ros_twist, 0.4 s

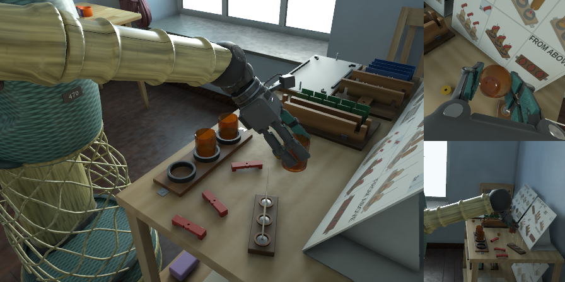R 790 88 921, 63 20 -75, 31 -95 0, 53. Camera 954 -481 1343, -45 68 -57, 85 53 -4

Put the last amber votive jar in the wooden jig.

twist: {linear: {x: -0.210, y: -0.075, z: 0.016}, angular: {x: 0.00, y: 0.02, z: -0.40}}
gripper: {position: 0.043}
